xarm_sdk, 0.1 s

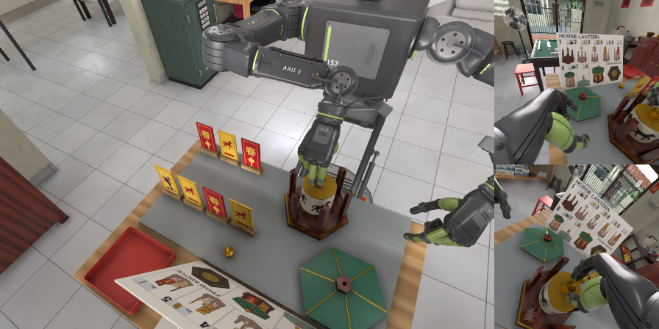R 442 58 170, 4 3 -100, 100 0 4, 24, tips 15 26 124, 24 67 125, 7 65 125, -10 42 56, -22 42 51. L 469 276 163, 0 -65 -76, -100 0 1, 34, tips 15 -13 124, 15 -80 125, 6 -44 74, -10 -40 66, -21 -39 60. Base. Camera 876 152 732, -53 -37 -76, -50 86 -8
right.set_servo_cartesian([442.0, 58.2, 170.1, 177.6, -1.8, 89.9])
right.set_gripper_position(214)
right.move_thumb(14.8, 26.5, 124.3)
right.move_index(23.7, 66.5, 125.2)
right.move_middle(6.6, 64.8, 124.9)
right.move_ring(-9.9, 41.7, 56.3)
right.move_little(-21.9, 41.9, 51.1)
left.set_servo_cartesian([469.4, 276.3, 163.2, 179.5, -40.4, -89.6])
left.set_gripper_position(298)
left.move_thumb(15.1, -13.2, 124.4)
left.move_index(15.1, -79.9, 125.1)
left.move_middle(6.3, -43.7, 74.3)
left.move_ring(-9.9, -40.0, 65.9)
left.move_little(-21.3, -39.4, 59.7)
base.move(0.0, 0.0, 0.0)

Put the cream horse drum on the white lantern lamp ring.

right.set_servo_cartesian([442.7, 57.6, 214.4, 177.7, -1.8, 90.0])
right.set_gripper_position(281)
right.move_thumb(14.9, 23.7, 124.3)
right.move_index(23.7, 69.9, 125.3)
right.move_middle(6.5, 70.3, 125.0)
right.move_ring(-9.9, 40.6, 62.1)
right.move_little(-21.3, 40.2, 55.8)
left.set_servo_cartesian([469.1, 276.5, 163.3, 179.5, -40.4, -89.6])
left.set_gripper_position(299)
left.move_thumb(15.2, -12.9, 124.4)
left.move_index(15.5, -80.4, 125.3)
left.move_middle(6.2, -44.0, 74.9)
left.move_ring(-9.9, -40.1, 65.8)
left.move_little(-21.0, -39.5, 59.8)
base.move(0.0, -0.1, 0.0)
